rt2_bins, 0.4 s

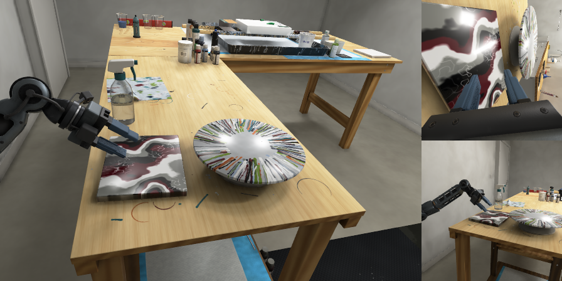R 681 -233 930, -7 -82 -57, -4 -57 82, 46. Camera 96 -259 1315, 80 -26 -53, -25 -96 9

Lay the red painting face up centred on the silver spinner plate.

0 128 128 121 128 128 128 129
